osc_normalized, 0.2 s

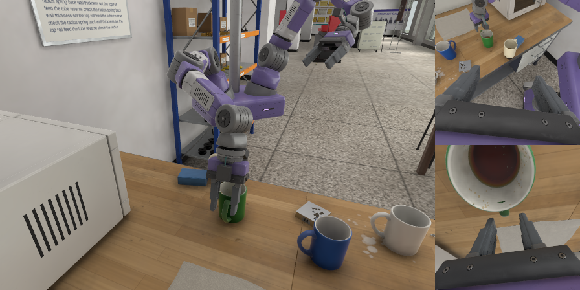R 651 -356 90, 25 -23 -94, 67 75 0, 42. L 421 87 385, 7 -77 -63, -100 -2 -8, 94. Camera 1128 -570 522, -83 34 -44, 38 92 0

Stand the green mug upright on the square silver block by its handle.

[-0.001, 0.000, -0.161, 0.000, 0.000, 0.000, 0.11, 0.000, 0.000, 0.000, 0.000, 0.000, 0.000, -1.00]
